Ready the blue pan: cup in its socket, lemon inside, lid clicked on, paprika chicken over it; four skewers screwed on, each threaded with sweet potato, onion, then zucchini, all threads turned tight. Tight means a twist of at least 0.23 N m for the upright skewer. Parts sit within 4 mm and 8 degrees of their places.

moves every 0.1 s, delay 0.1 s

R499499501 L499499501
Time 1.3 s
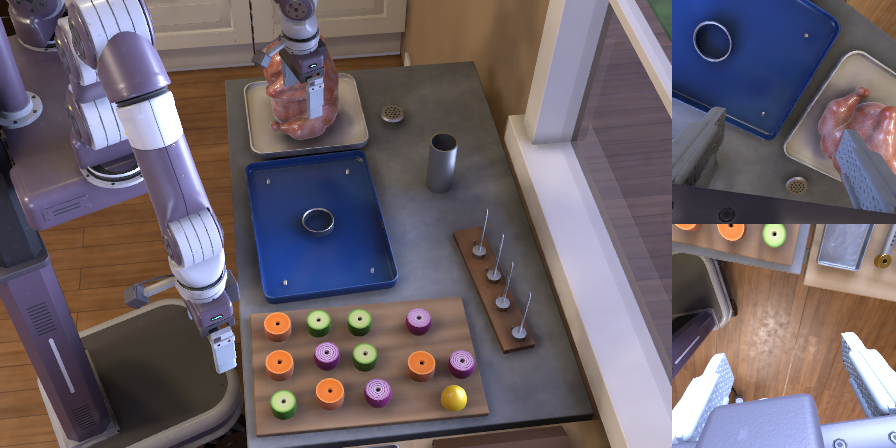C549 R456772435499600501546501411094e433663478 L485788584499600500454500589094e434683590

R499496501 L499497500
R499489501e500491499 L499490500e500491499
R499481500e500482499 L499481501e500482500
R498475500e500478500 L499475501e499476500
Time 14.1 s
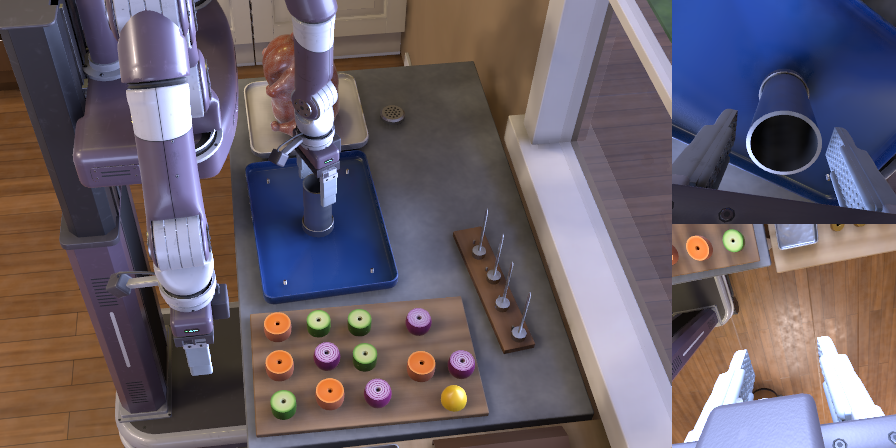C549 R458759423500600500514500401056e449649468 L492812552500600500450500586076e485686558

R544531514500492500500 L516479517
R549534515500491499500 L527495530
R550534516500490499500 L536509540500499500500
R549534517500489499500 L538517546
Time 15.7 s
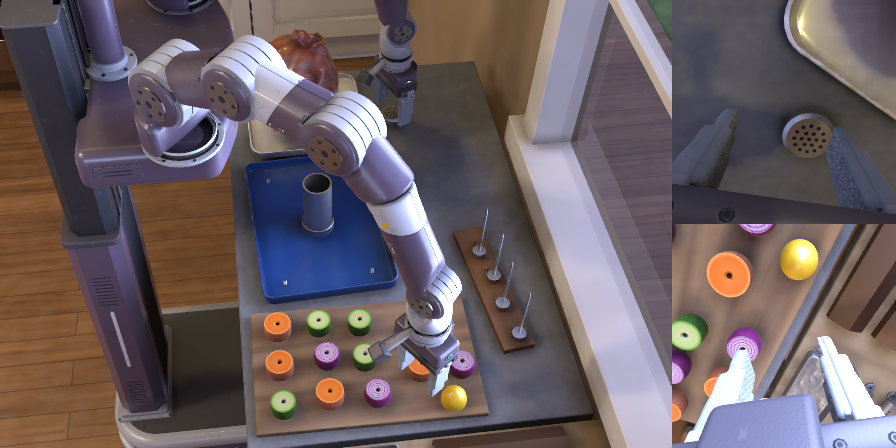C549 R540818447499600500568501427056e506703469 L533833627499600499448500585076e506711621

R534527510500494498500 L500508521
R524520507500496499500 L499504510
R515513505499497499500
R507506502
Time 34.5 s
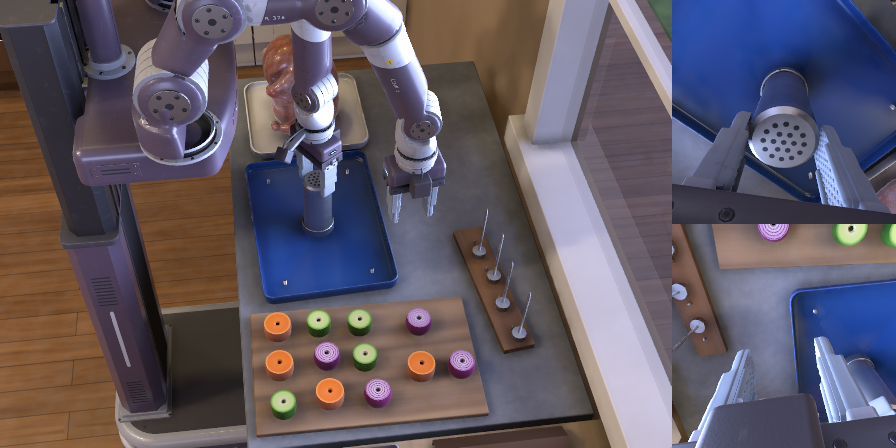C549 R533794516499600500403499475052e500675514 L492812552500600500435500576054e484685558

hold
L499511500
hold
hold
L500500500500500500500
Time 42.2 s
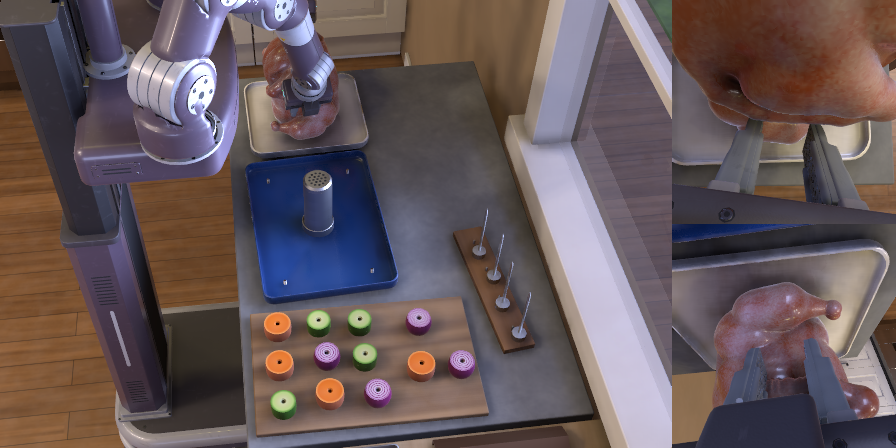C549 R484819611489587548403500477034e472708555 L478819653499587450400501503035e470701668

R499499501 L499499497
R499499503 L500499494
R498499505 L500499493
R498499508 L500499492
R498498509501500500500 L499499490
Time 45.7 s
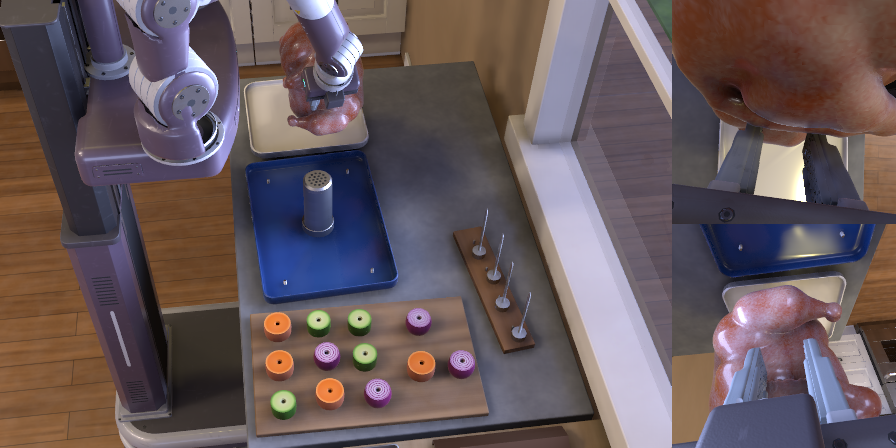C549 R496784577488588547403499476034e474672531 L491783615501588453400501499035e477664634

R499495507
L498497488496500500500
L498498488
R498495509503497499500
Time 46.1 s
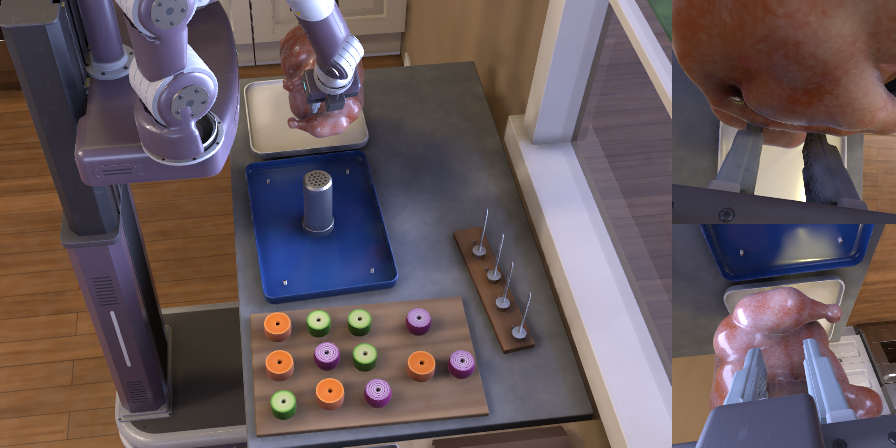C549 R496784576488588546403499476034e474672531 L491783614502588453400501498035e477664633

hold
hold
R500493500 L499496479
R502491489 L500494470
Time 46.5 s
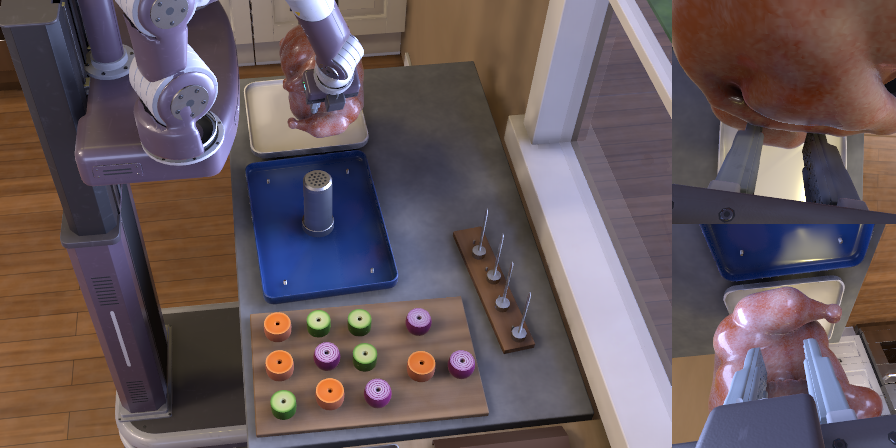C549 R496784575488588546403499476034e474672530 L491782613502588452400501499035e477663632

R502490479503496499500 L501492460
R501491473 L500491454497500501500
R500492468e504493484 L499491450
R498493466502496500500e507492484 L497492448497500500500
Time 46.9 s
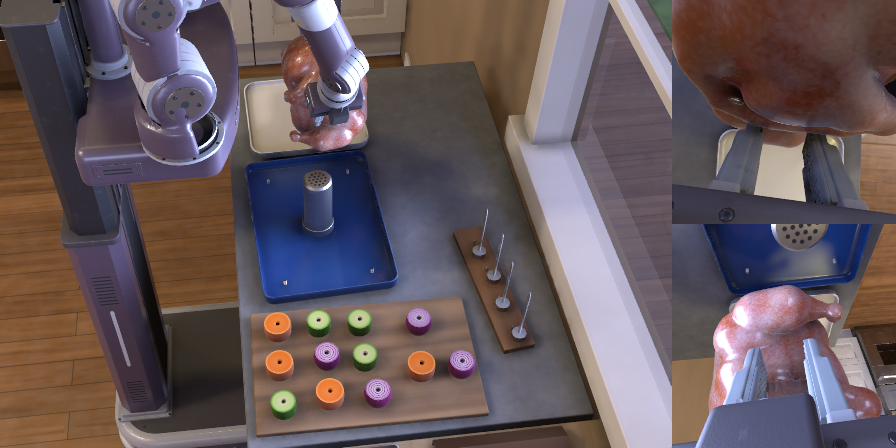C549 R497781561488587547403500474034e474669522 L492780598502588452400500497035e478661622

R495495466e507493483 L495493448
R492496466e506494482 L494494449496500500500
R490497469e506495483 L492494452
R488499472502496500500e503497484 L491495456
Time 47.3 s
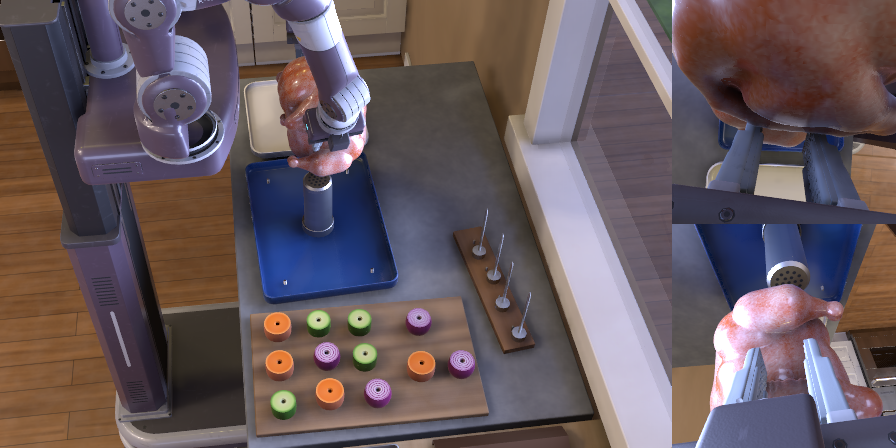C549 R496780543487587547404500473034e477665513 L489779581502588453400500495035e477660608

R487499478e501499487 L491495463
R487499484501497500500e502499490 L492495468
R489498490e503498493 L495495475
R491499495e504499495 L497495480
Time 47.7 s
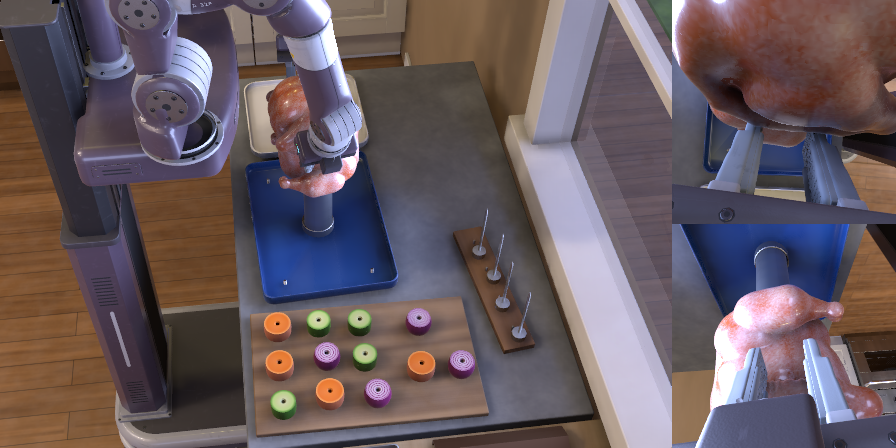C549 R493780532487587547404501472034e477664507 L486779570502588453400499495035e475659599

R493499501e503500498 L499495486
Re502501501
hold
hold
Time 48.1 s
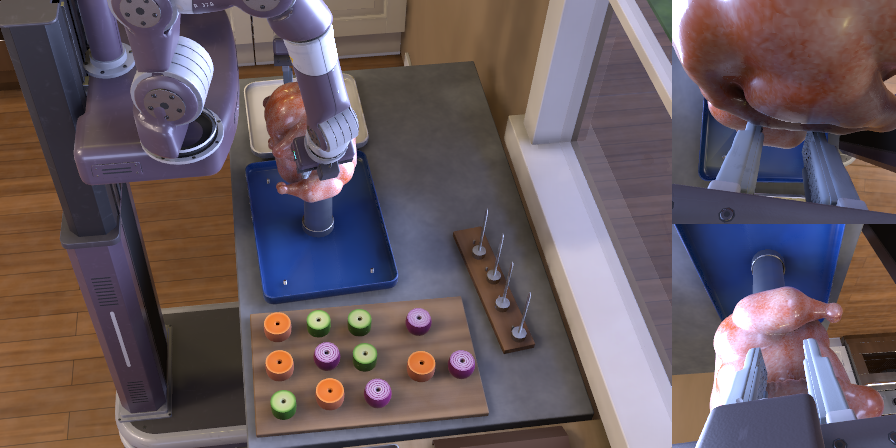C549 R492781531487587547404500472034e478664506 L485779568502588453400499495035e474659598

R495498507 L502498492
R496505507501498500500 L503506492495501499500
R497513508500498501500 L504515492494501499500
R497520508500498501500 L503521493
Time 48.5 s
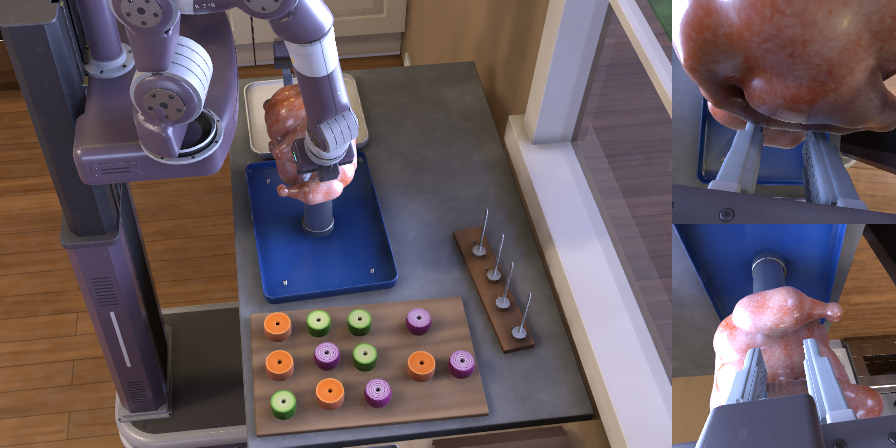C549 R492784531486588545404500472034e480666506 L485783568502587450400499495035e477664598

R496525508 L503525493
R495526508 L502526492
R494527508 L501525492
R494526508 L501525492
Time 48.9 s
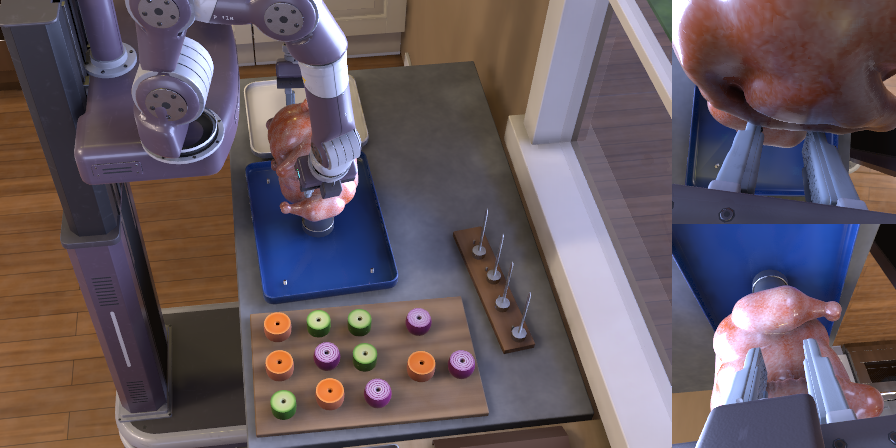C549 R493796531486589544404499472034e485677506 L485796568502587450400499495035e482676598

R495527508 L502525492
R495524508 L503523492
R495521508 L503520492
R494515508 L502514492
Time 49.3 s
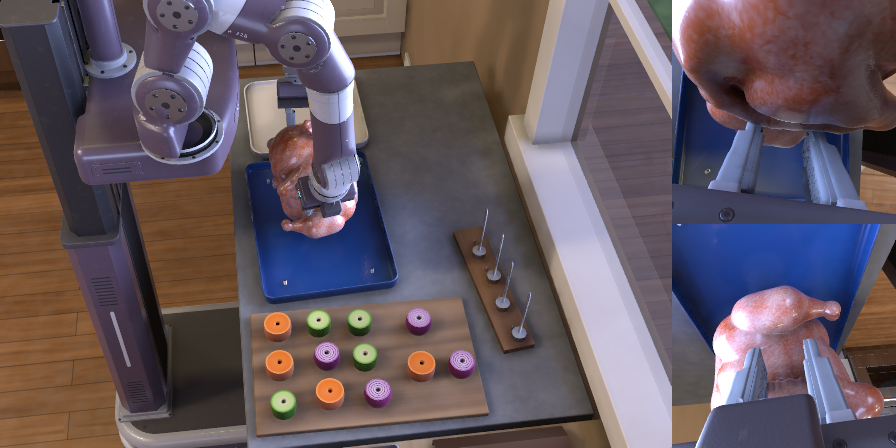C549 R493808531486589544404499472034e489688506 L485807568502587450400499495034e486688598

R494510508 L502508492
R494504508 L503503492
hold
hold
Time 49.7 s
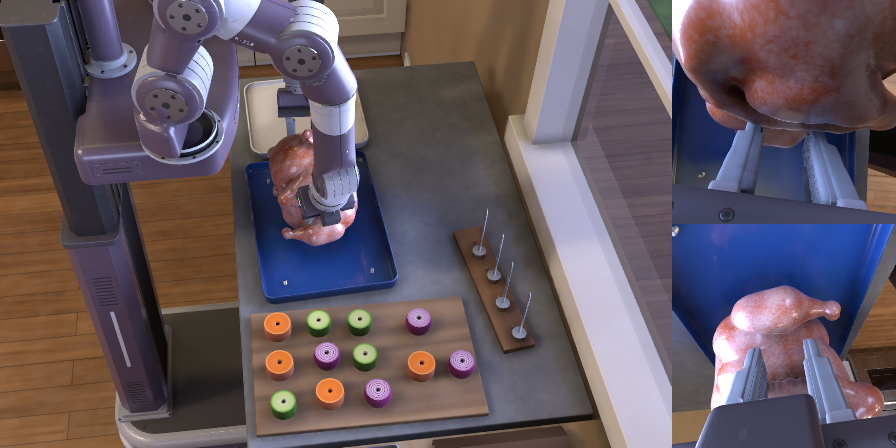C549 R493811531486589544404499472034e490691506 L485811568502587450400499495035e487691598

hold
R494501509 L503499493
R494505509503498501500 L502503494
R494506509 L502504493
R495505508 L503504492
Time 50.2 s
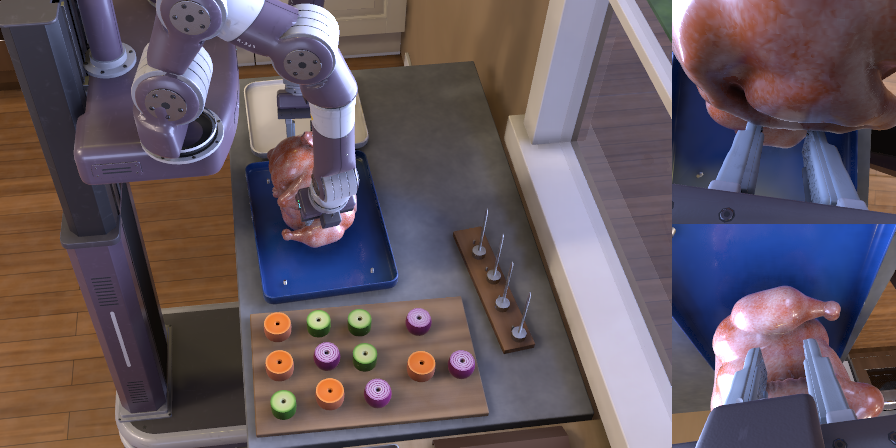C549 R492814531486589544404499471034e490693506 L485813569501587450400499495034e487694598

R495504508 L503503492
R494502508 L503501492
L503499492
R495499508
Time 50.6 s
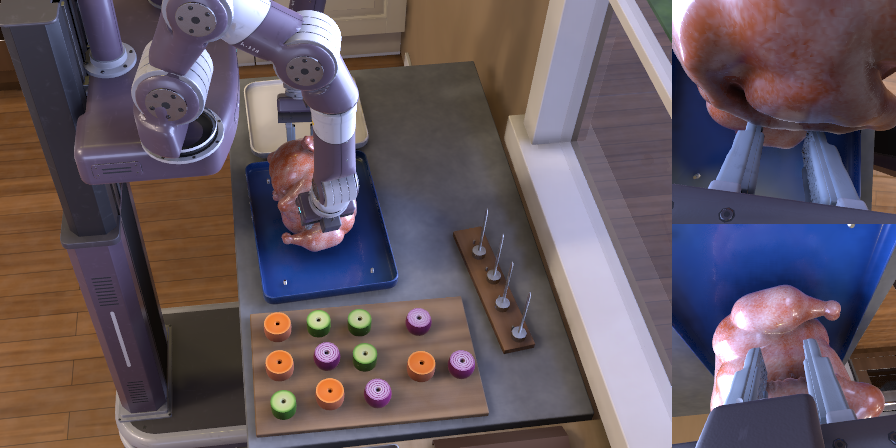C549 R492816531486589544404499471034e491695506 L485815569502586450400499495034e487696598

hold
hold
R495501509e506504503 L503500492498502500500
R495505509503498501500 L503504493
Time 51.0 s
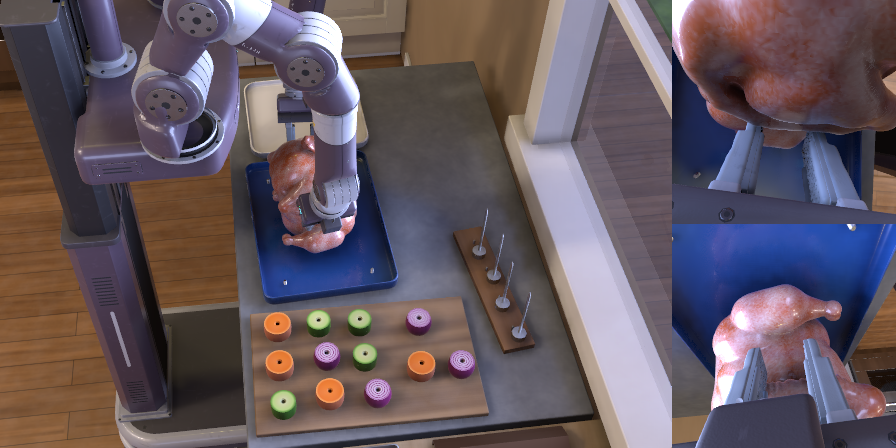C549 R493816531486589544404499471034e492696506 L485815569501587450400498495034e488696598

R495506509 L504505493
R495505508 L504504493
R494503507 L503502493
R494501507 L502501493
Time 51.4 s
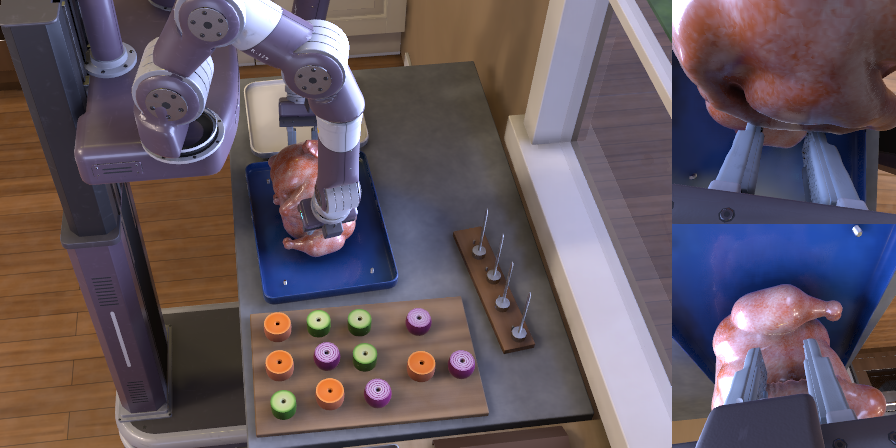C549 R493819531485588545404498471034e493699505 L485818570500587450400497495034e489699599

R494500507
hold
hold
R499500490502498500500 L500499509498501497500
